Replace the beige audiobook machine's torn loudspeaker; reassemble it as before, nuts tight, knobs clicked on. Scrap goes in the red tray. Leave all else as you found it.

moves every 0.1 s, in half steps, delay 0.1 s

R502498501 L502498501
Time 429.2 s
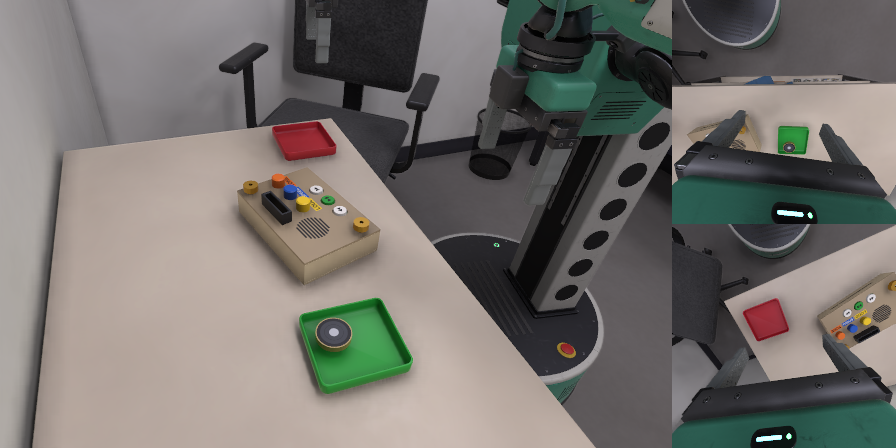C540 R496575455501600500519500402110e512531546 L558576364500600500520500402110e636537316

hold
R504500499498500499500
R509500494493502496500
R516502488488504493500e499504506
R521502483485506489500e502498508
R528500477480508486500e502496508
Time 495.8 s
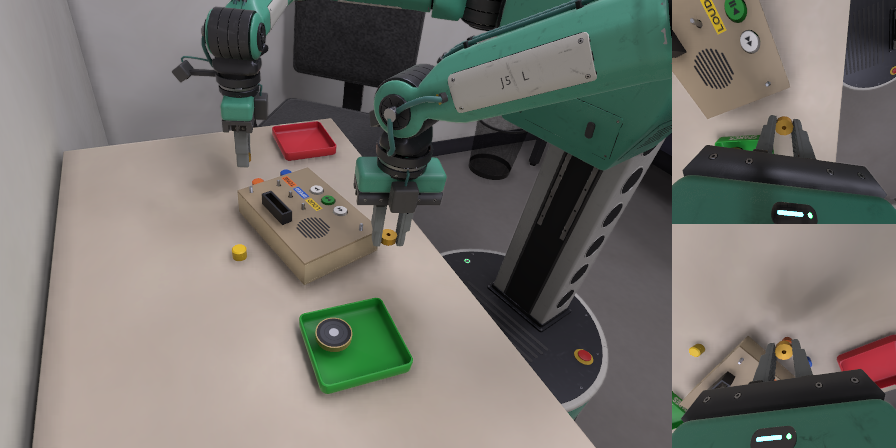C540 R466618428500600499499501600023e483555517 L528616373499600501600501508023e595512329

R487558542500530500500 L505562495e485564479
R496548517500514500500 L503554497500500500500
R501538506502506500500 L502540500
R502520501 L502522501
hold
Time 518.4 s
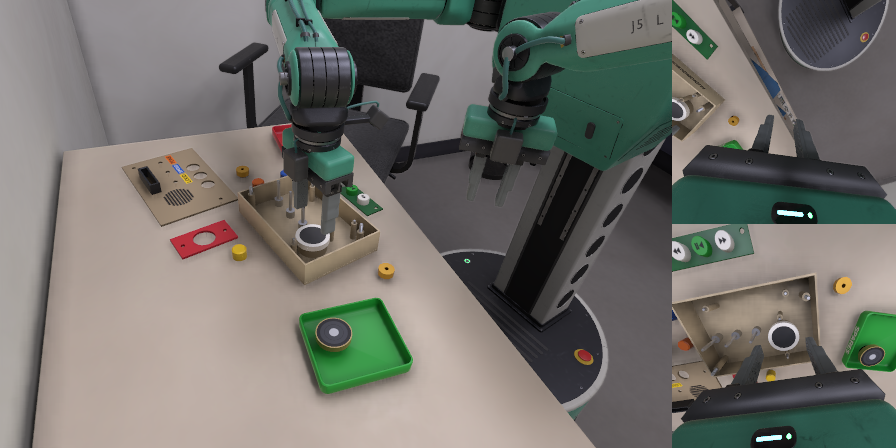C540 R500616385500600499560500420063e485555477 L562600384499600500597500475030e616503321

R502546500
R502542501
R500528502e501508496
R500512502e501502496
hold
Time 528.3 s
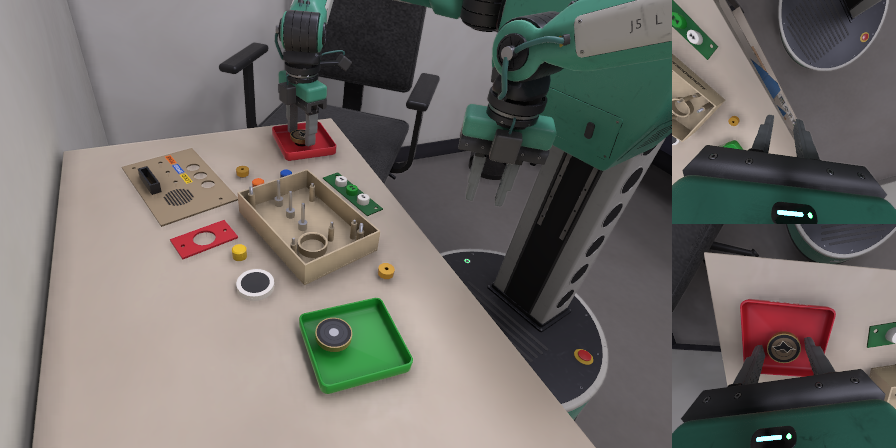C540 R489627469501600499560499420059e502559560 L562600384500600499597500475030e616503321

hold
R502486500
R502472500
R504456493
R506444482500498500500
R509444459500496502500
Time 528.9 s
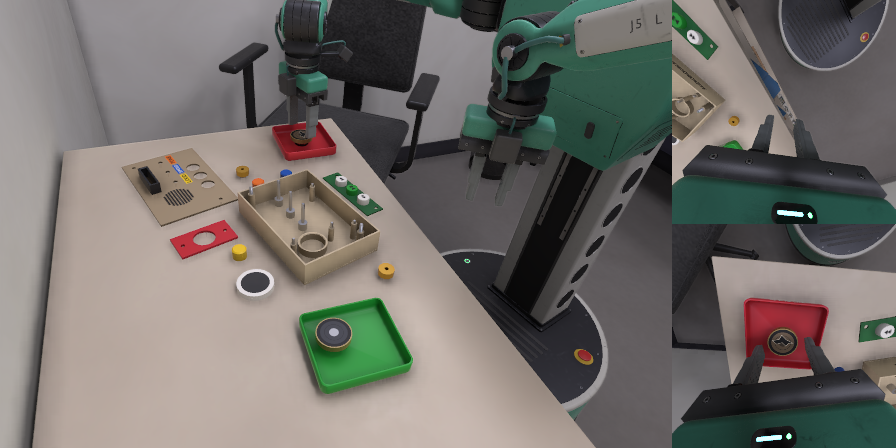C540 R490621468500600499560499420059e502558560 L562600384500600499597500475030e616503321

R512452436500496500500
R515470406500494500500
R520488384500492500500e439492387
R524498373500490500500e441494372
R523498371500490500500e451492368
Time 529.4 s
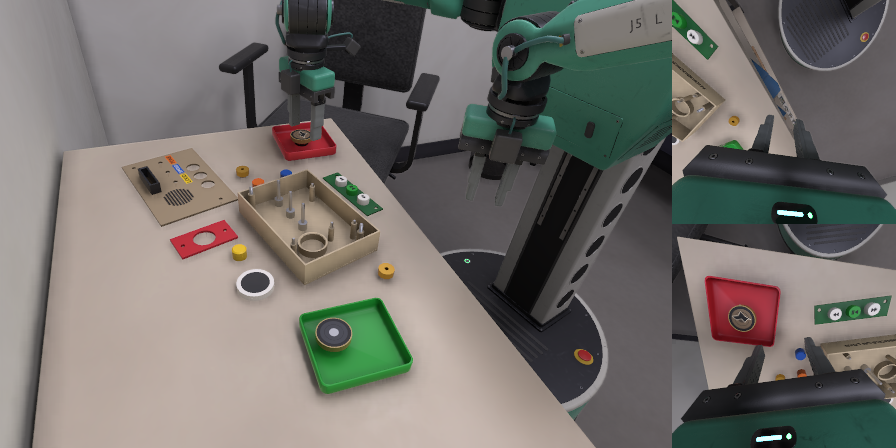C540 R493613446500600500564499423059e491556542 L562600384500600499597500475030e616503321

R523500371500490500500
R523500371499492502500
R523500371498492500500
R521500372498490500500
R521500372500490500500e500496369
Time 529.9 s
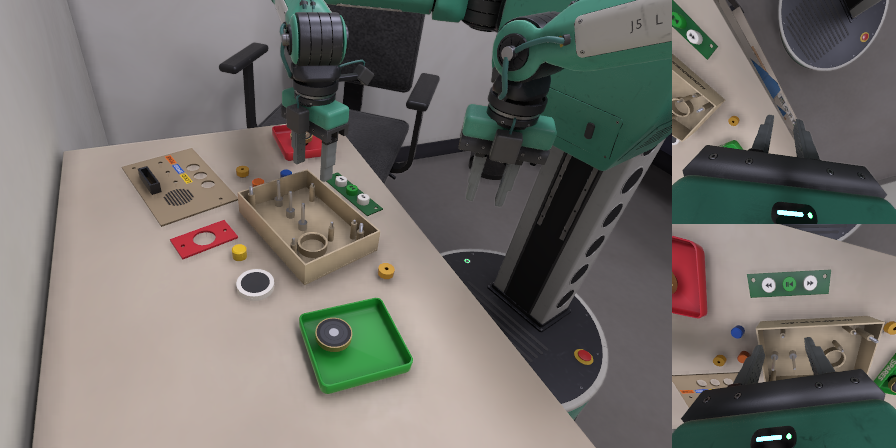C540 R498614413501600500570500429059e482555507 L562600384500600499597500475030e616503321

R521500372500492500500
R521498372499492502500
R522500374499490502500
R522500374498490500500
R519500372498490500500e545506375
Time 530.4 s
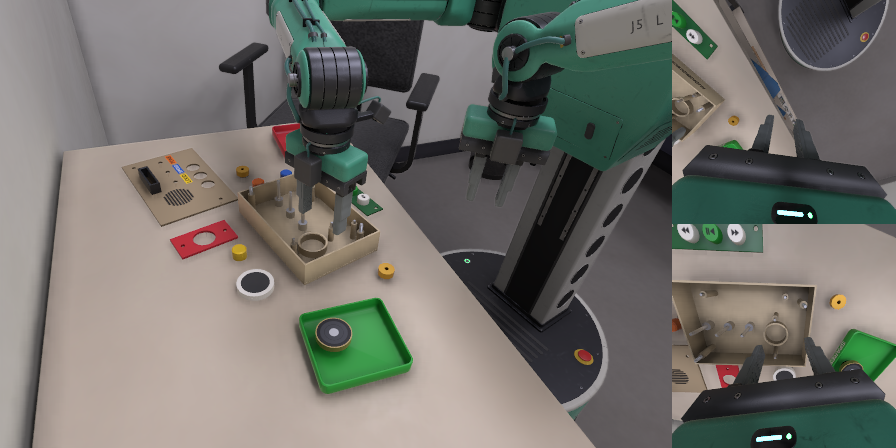C540 R503614379500600501576500435059e486555473 L562600384500600499597500475030e616503321

R519500372498492500500e554502379
R520502374498492500500e562504381
R518506385498492500500e568508387
R514512402499492502500e568512404
R507522435e552516432
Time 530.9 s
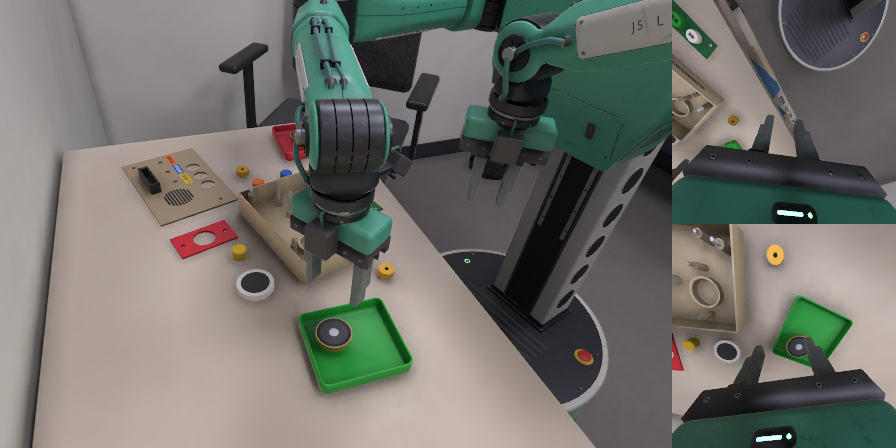C540 R509615347501600501581500441059e500556442 L562601384500600500597500475030e616503321

R503530469
R497522495
R499508502
hold
R500498502
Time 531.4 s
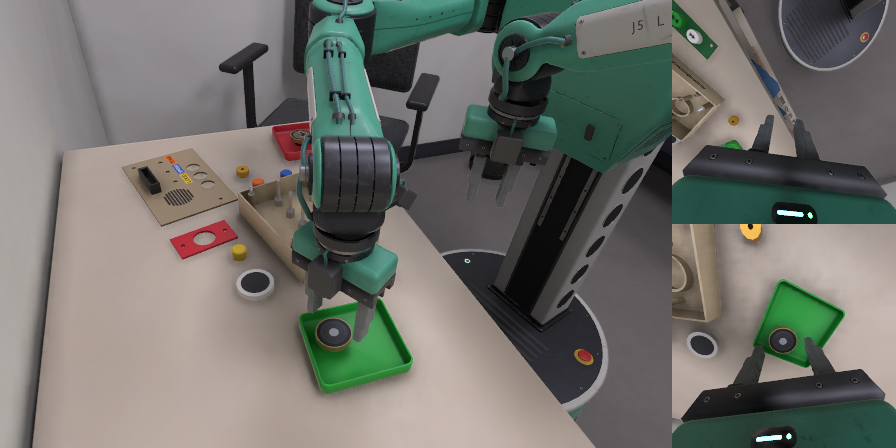C540 R509620340500600500582500442059e507559433 L562600384499600500597500475030e616503321

hold
hold
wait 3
R499506502
R495516503498498500500
R497520503
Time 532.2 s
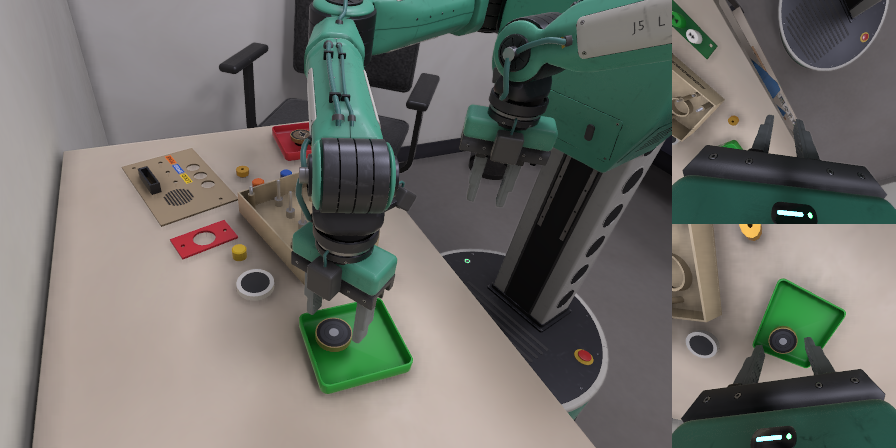C540 R509621340500600500582500442059e507559433 L562600384499600500597500475030e616504321

R499518502
R500516502
R500514502
R500508502
hold
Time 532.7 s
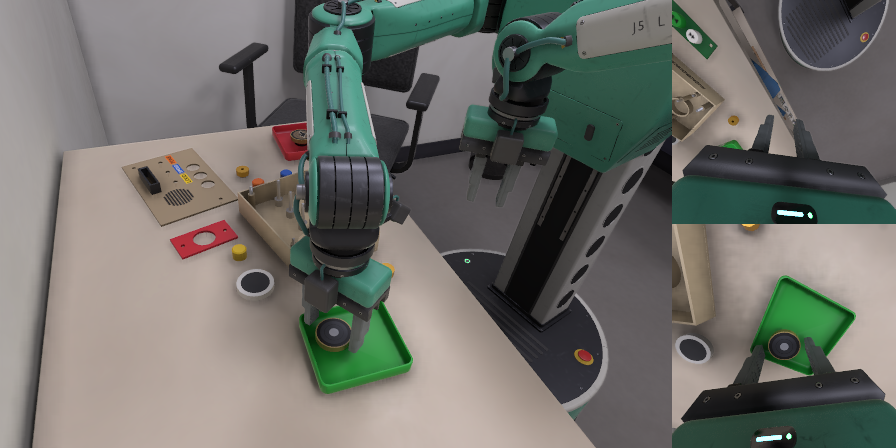C540 R508626340500600499582500443059e507562433 L562600384499600500597500475030e616504321

hold
hold
R502498501500500500484
hold
hold
hold
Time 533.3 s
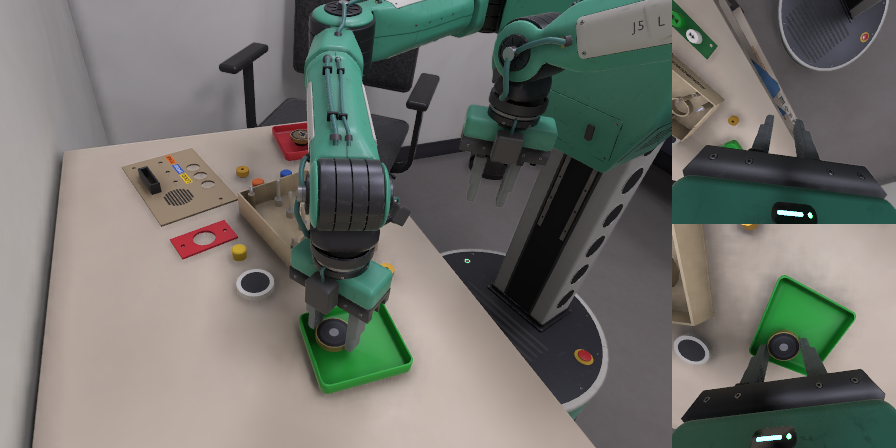C540 R509626340500600499582500443046e508563433 L562600384499600500597500475030e616504321

R501490504
R501478504
R499460506
R498446511500502500500
R495442524500506500500e484466518
R492448545500510500500
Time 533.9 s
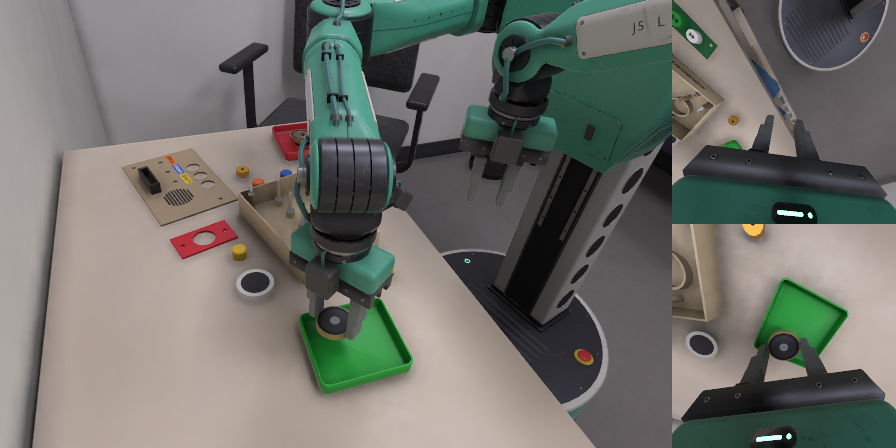C540 R508620341500600499582500442046e506559434 L562600384499600500597500475030e616504321

R485458575500514500500
R479472604500520498500
R476480617500522498500e437492609
R475484623500524500500e444492612
R478484618500524500500e455492605
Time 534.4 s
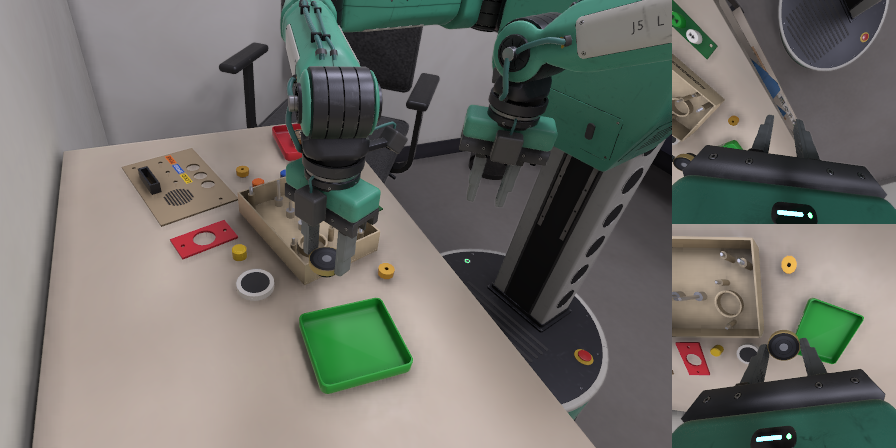C540 R504610361500600499573499432046e493554453 L562600384499600500597500475030e616503321

R480486607502522500500e466492598
R485494584502516500500
R491508551502510500500
R497512523
hold
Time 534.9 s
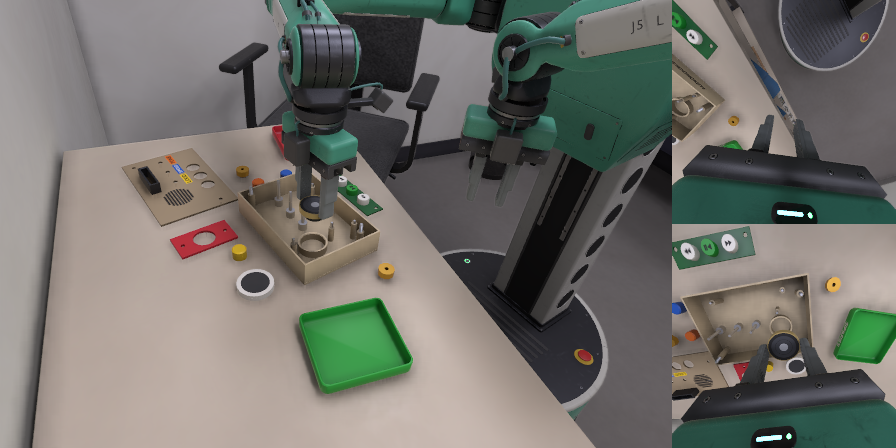C540 R500609384499600499561500421046e485552476 L562600384499600500597500475030e616503321

hold
hold
hold
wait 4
R500512502
R500528502
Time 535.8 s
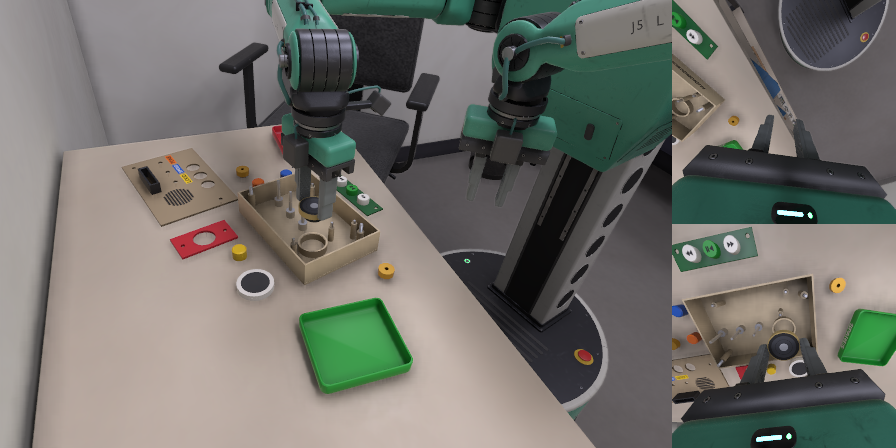C540 R499610385499600500561500420046e485553476 L562600384499600500597500475030e616503321

R500548502
R502558500498502500500
R502550500
R502534501
R500522502
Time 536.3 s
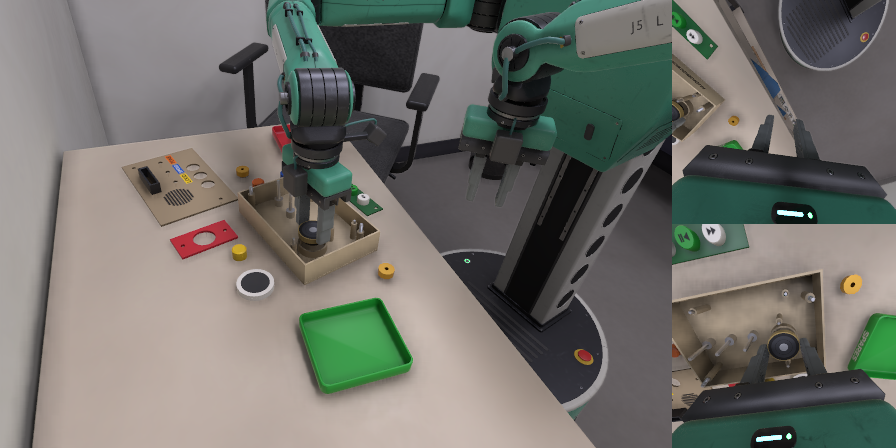C540 R499622385499600499560500420046e485559476 L562600384500600500597500475030e616503321

R500518502
R500510500
hold
R502498501
hold
R502498501500500498517
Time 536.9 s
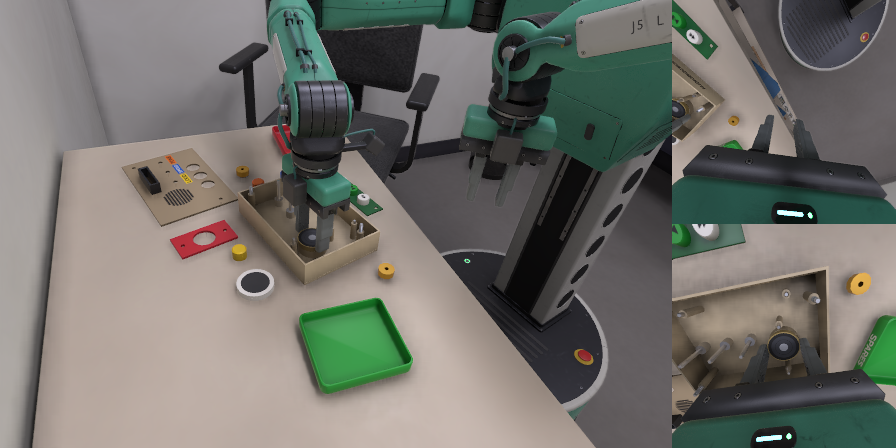C540 R499626385499600499560500420046e485562476 L562600384499600500597500475030e616503321

hold
R500498502500500500500
hold
R502496500
R502484500
R500466500e501480494
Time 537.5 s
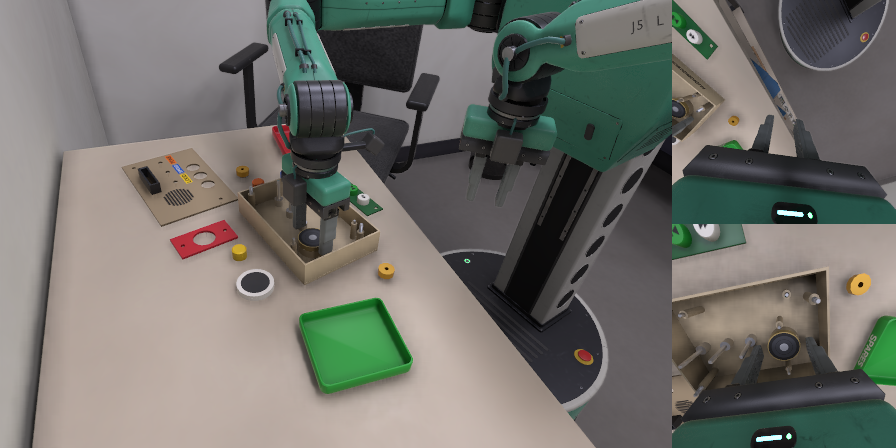C540 R499626385500600499560500420063e485562476 L562600384499600500597500475030e616503321

R498450499e501472494
R492442492e500472492
R481446480e505478478
R467460465e509484467
R450492444e516496445
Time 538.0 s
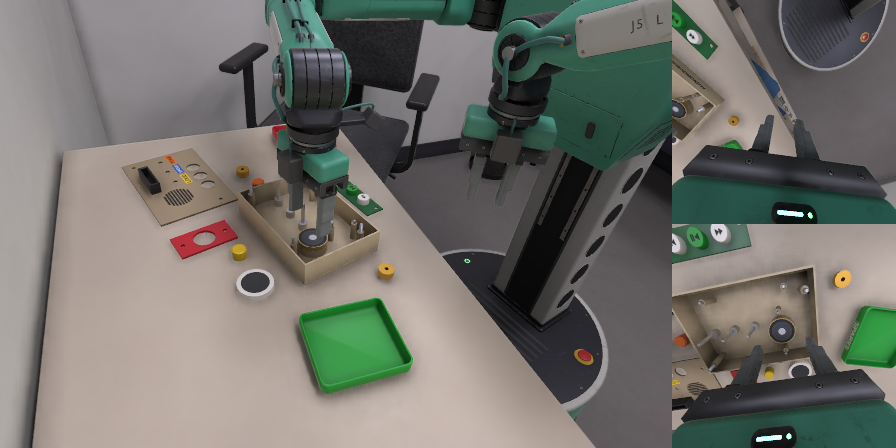C540 R497614383500600499560499420063e485555475 L562600384499600500597500475030e616503321

R436522427
R433548425
R442558438500500500500
R465556463
R484542483
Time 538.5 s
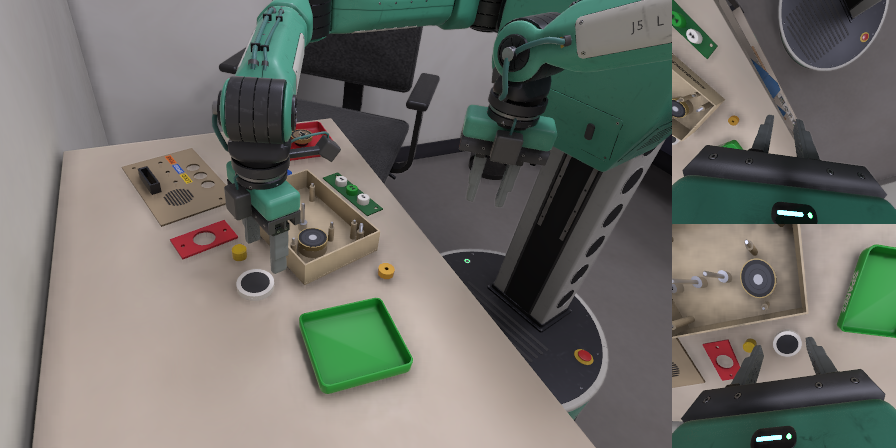C540 R482620366501600500560499420063e491559459 L562600384499600500597500475030e616503321

R495522497
hold
hold
hold
R502510501
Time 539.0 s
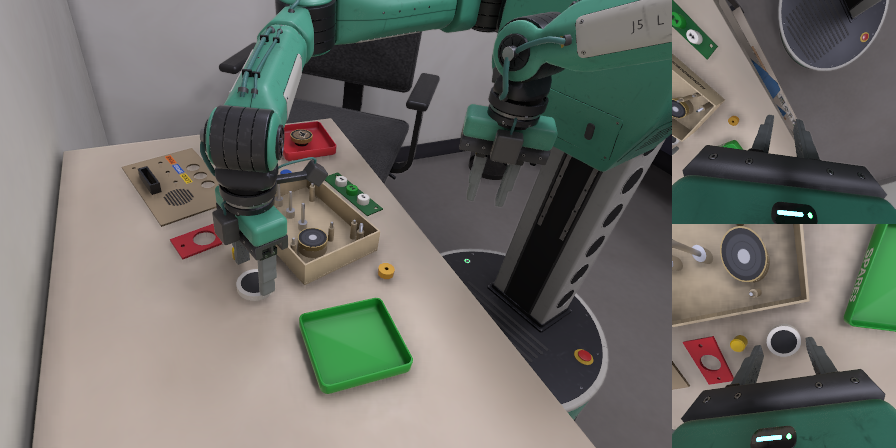C540 R480626364500600499560499420063e492562456 L562600384499600500597500475030e616503321

R503520503
R502526501
R500522502
R500514502
hold
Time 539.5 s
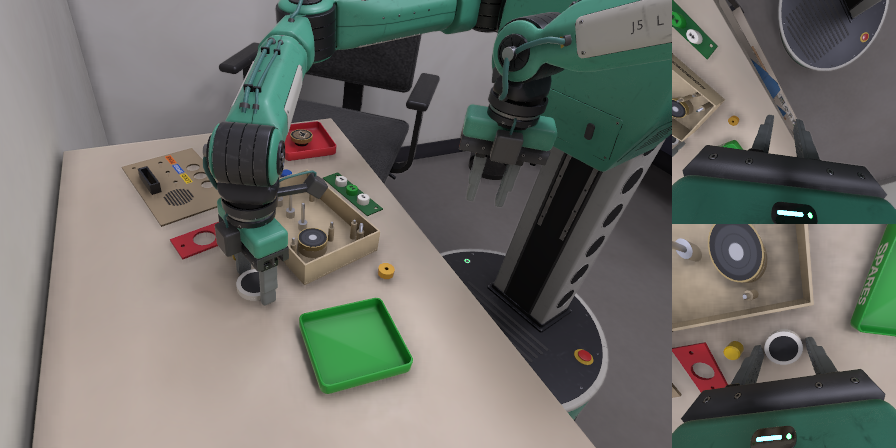C540 R480632364500600499560499420063e493565456 L562600384499600500597500475030e616503321

hold
R500498502500498500488
hold
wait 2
R502496501500500500497
R502482501e501488498
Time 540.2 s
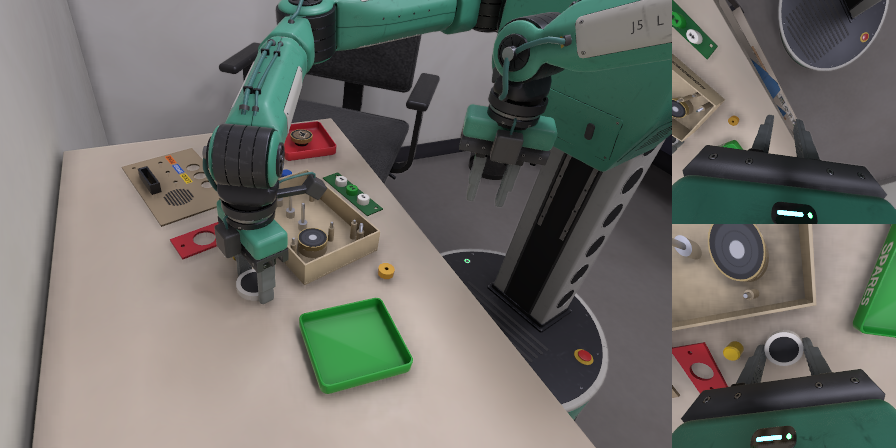C540 R480632364500600500561499420054e493566456 L562600384499600500597500475030e616503321

R503466503e499478496
R506450507
R511442512
R519440520
R528442530
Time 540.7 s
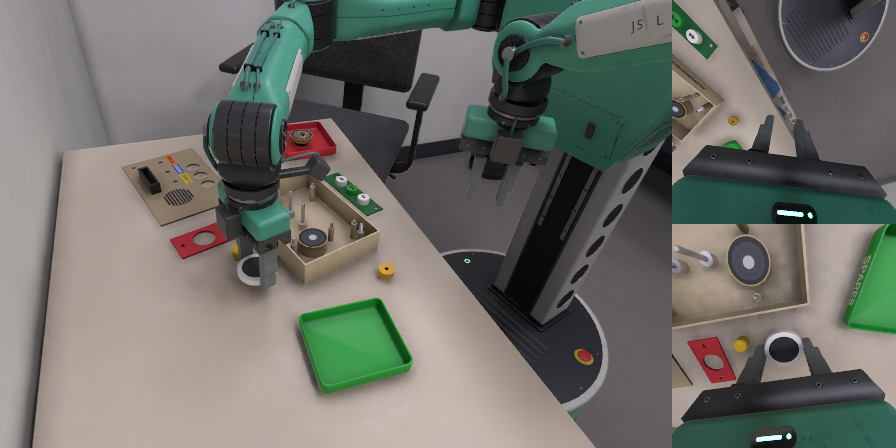C540 R481623365500600500561499420054e491560457 L562600384499600500597500475030e616503321

R544452549
R561460566e477478561 Le498506499
R569476574e479482567
R566492573
R547508553
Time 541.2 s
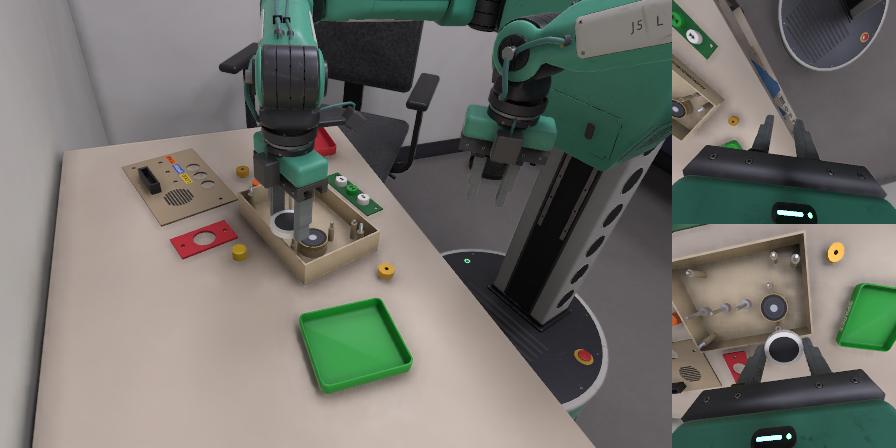C540 R493612378500600499561499420054e486554471 L562600384499600500597500475030e616504321

R527518529
R512514509
R505504503
hold
hold
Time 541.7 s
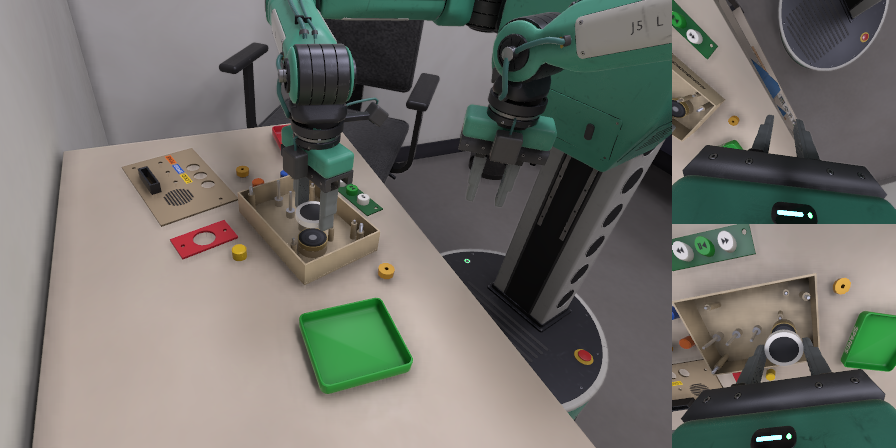C540 R500614385500600500561499420054e485555477 L562600384499600500597500475030e616504321

hold
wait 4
R502514501
R502532501
R500544502
R500546500
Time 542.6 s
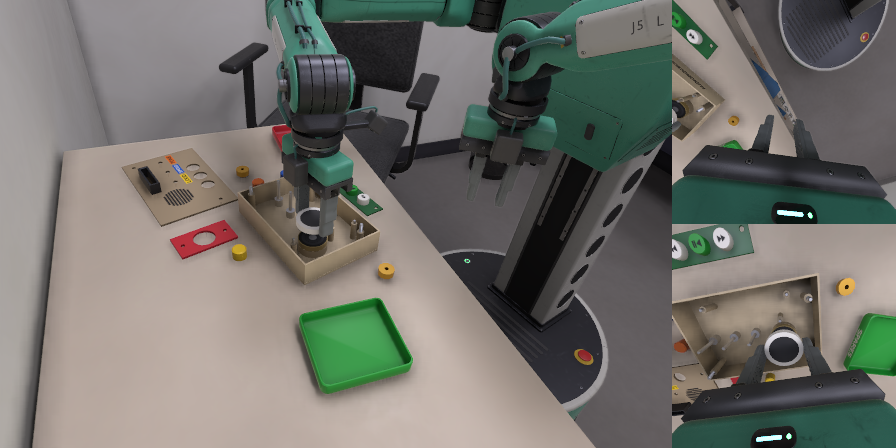C540 R500619385500600500561500420054e485557477 L562600384499600500597500475030e616504321

R500538500
R502526501
R502510501
hold
hold
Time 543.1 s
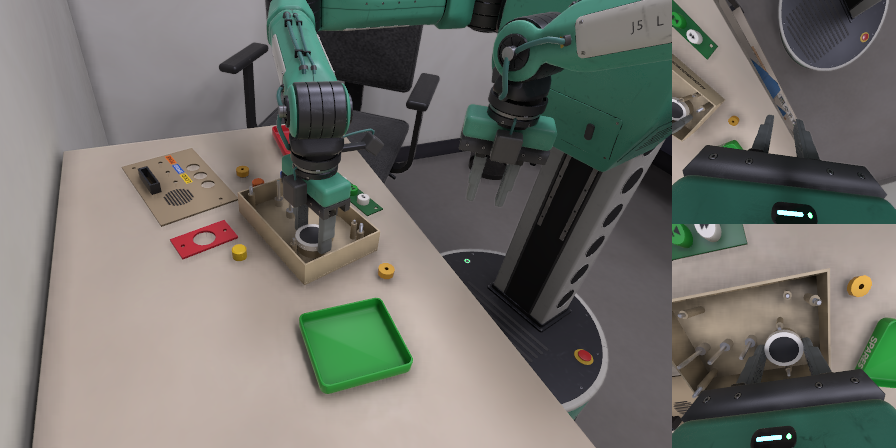C540 R500626385500600500561500420054e485562476 L562600384499600500597500475030e616504321

R500500500500502500509
hold
R502498501
hold
R502494501
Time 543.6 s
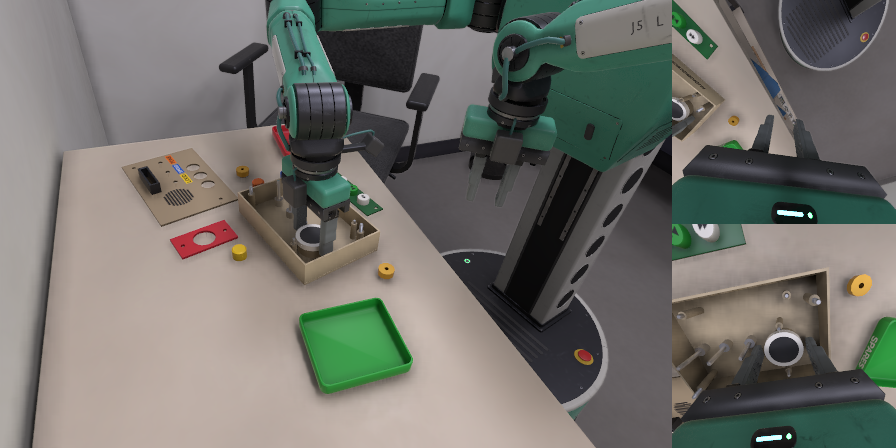C540 R500626385500600500560500420063e485562476 L562600384499600500597500475030e616504321

R500482500
R498464500e500478498
R494448501
R488438503
R470444503
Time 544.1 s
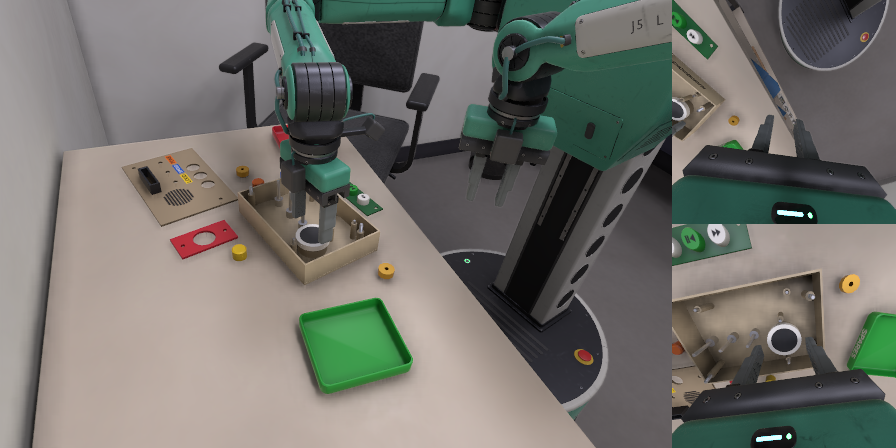C540 R499619385500600500560500420063e485558476 L562600384499600500597500475030e616503321

R447456500
R418488501
R395516500e500510500
R381542501e502520491
R381552499e505522485
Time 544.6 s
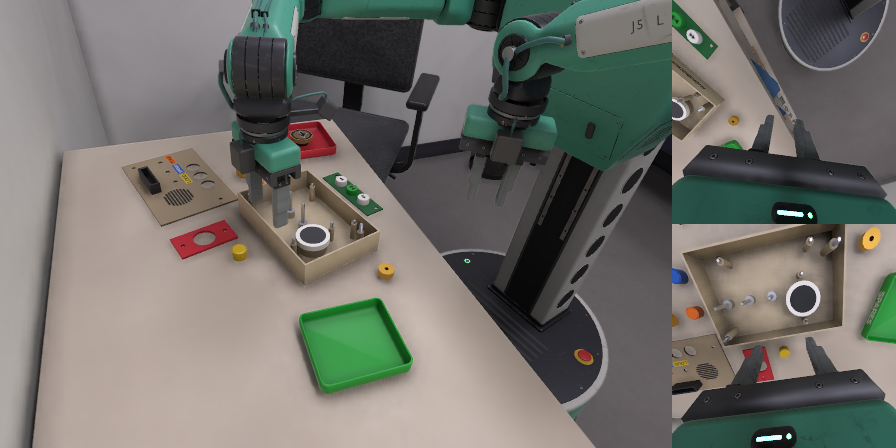C540 R479614385501600500560499420063e484556478 L562600384499600500597500475030e616503321

R385554500
R395548500
R420536500
R451524501
R478510501
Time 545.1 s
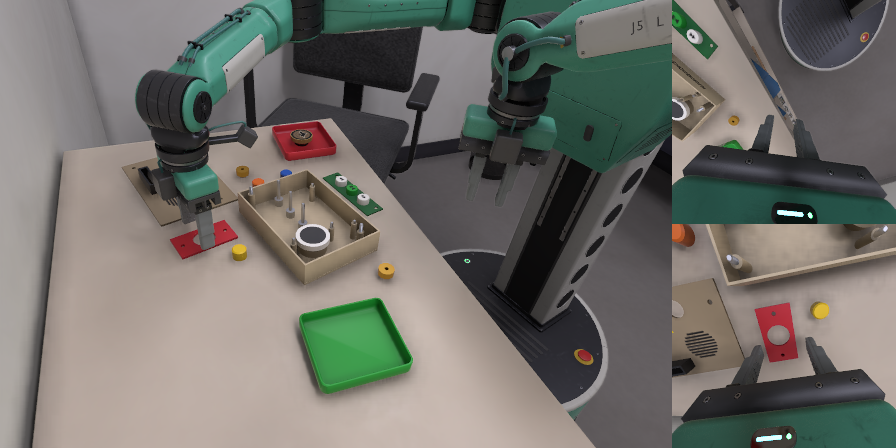C540 R453627385501600500560499420063e486562472 L562600384499600500597500475030e617504321

R494502499
hold
hold
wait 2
R502506501
R502514501
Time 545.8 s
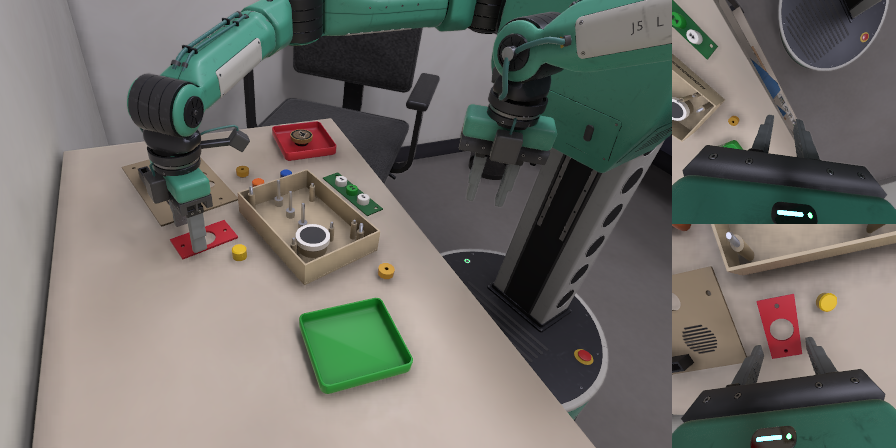C540 R451628385501600500560499420063e486563471 L562600384500600500597500475030e617504321

R502520501500498502500
R502518501
R502510501
hold
hold
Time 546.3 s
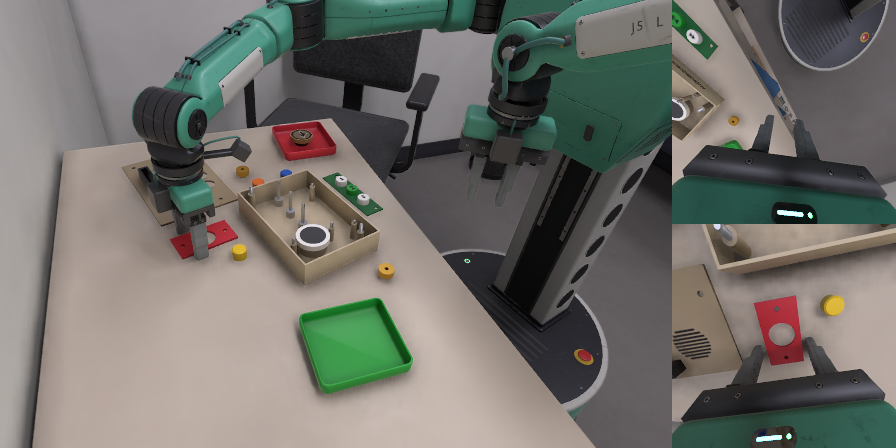C540 R452632385500600500561500420063e487565471 L562600384499600500597500475030e617504321

R500500500500500500460
R500500500500500500460
R500500500498502500460
R502500501498502500490
R502492501500500500490
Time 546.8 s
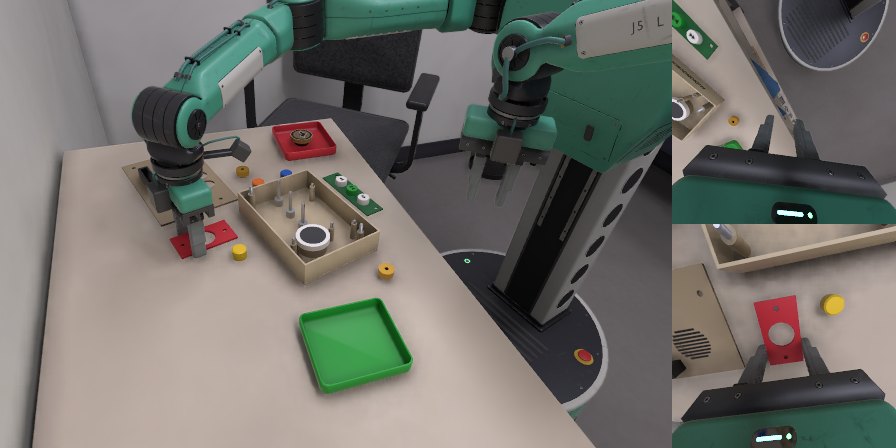C540 R451632385500600500560500420050e487565470 L562600384499600500597500475030e617504321

R502478501500500500490
R506458501
R513444501
R521440501
R531442499e497468505
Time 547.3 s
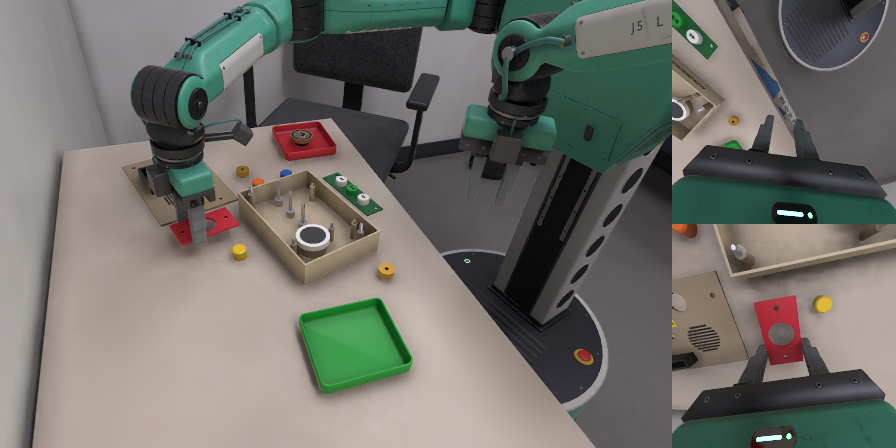C540 R453624385500600499560500420050e486562472 L562600384499600500597500475030e617504321

R551450498
R579458496
R603472494
R618488493
R620502494
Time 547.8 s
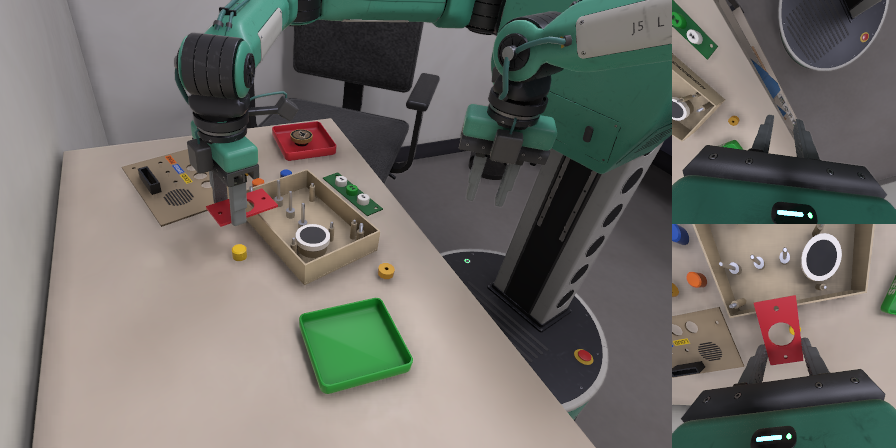C540 R471613384499600499560500420050e485556475 L562600384499600500597500475030e617504321

R616506493e502502491
R595504494e503498487
R569502496
R539502499
R516500500
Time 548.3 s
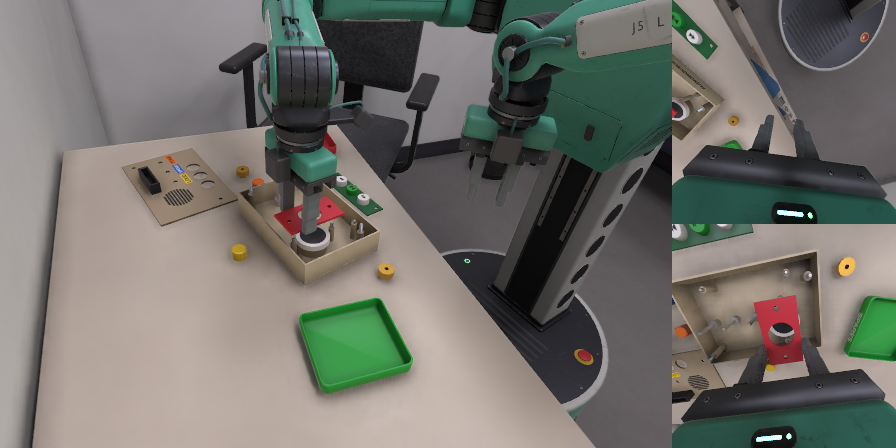C540 R495615382499600500560500420050e485556475 L562600384499600500597500475030e616504321

R504498501502498500500
hold
R500498500500500500500
hold
hold
hold
